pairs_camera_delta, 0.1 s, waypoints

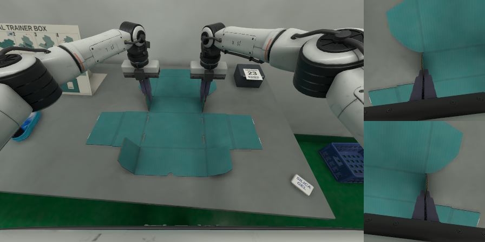R 95 -101 636, -1 62 79, 100 3 -1, 2. L -150 -107 639, 0 62 79, 100 2 -2, 2. Base. Head 0 52. Camera 484, 0 -62 -78

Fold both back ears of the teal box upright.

R: position x=+33 y=+1 z=-2 rotation rx=+0.0 ry=-0.5 rz=-1.4 grip=+28 | L: position x=+31 y=+7 z=-5 rotation rx=+0.0 ry=-0.9 rz=-1.0 grip=-2 | base forward=+0 left=+0 turn_left=+0.0 | head pan=+0.3 tilt=+0.0
